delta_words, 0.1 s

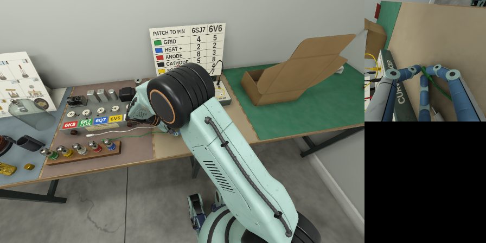R 5 604 374, 77 62 13, -61 79 -10, 13, tips 0 -19 147, 11 4 145, -12 4 145. Base. Head -10 56. Camera 621, 0 83 56, 100 0 0

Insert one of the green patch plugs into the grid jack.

R right 1 up 9 near 1 tipleft 1 close 13t500499500i489499495m511499495 B500500500
